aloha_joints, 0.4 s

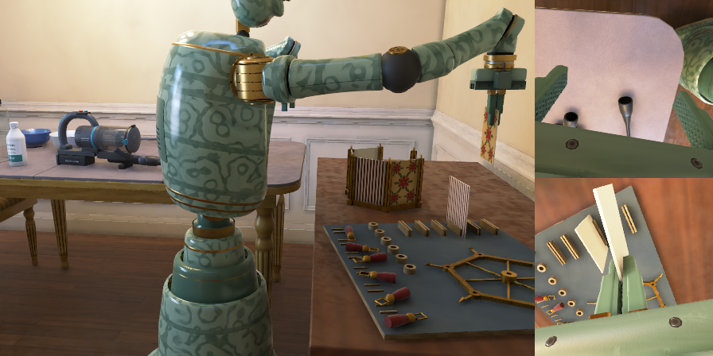R joints 104 37 -70 52 131 -138 -3, 625 -372 284, 2 -1 -100, 93 -35 2, 1. L joints 21 86 8 130 149 -135 62, 341 392 241, 1 0 -100, -50 -87 0, 110. Torso joints 275. Base. Camera -174 -1359 435, 23 94 -25, 97 -24 1
[0.358, 1.502, 0.144, 2.269, 2.609, -2.356, 1.080, 1.00, 1.819, 0.644, -1.230, 0.903, 2.280, -2.416, -0.055, 0.01, 0.275, 0.000, 0.000, 0.000]

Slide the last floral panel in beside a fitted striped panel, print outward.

[0.359, 1.502, 0.143, 2.269, 2.609, -2.356, 1.080, 1.00, 1.907, 0.584, -1.454, 1.130, 2.421, -2.280, 0.748, 0.00, 0.275, 0.000, 0.000, 0.000]
